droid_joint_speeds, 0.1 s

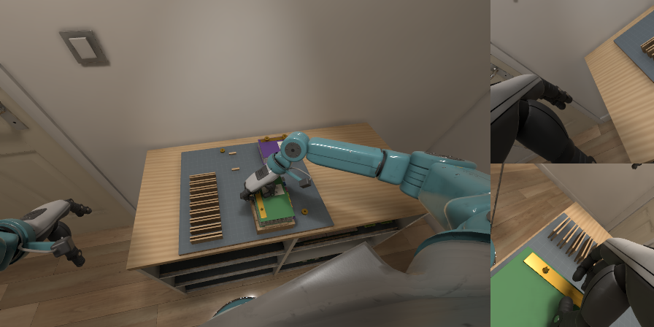R joints 39 51 -57 102 80 -58 -44, 395 -196 99, -4 -4 -100, 20 98 -5, 16, tips 18 25 107, 17 68 107, 6 44 73. L joints 15 32 -14 138 21 -102 33, 400 237 236, 0 0 -100, -100 0 0, 96, tips 15 12 123, 21 -106 124, 4 -106 125. Torso joints 372. Base. Head -23 50. Camera 118 -30 664, 59 -25 -77, -39 -92 0

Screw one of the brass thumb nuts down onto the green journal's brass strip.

[0.05, 0.05, 0.03, 0.12, 0.02, -0.07, 0.09, 0.83, 0.000, 0.000, 0.000, 0.000, 0.000, 0.000, 0.000, 0.000, 0.000, 0.00, 0.00, 0.00, 0.00, 0.00, 0.00, 0.00, 0.00, 0.000, 0.000, 0.000, 0.000, 0.000, 0.000, 0.000, 0.000, 0.000, 0.000, 0.000, 0.000, 0.00, 0.00, 0.00]
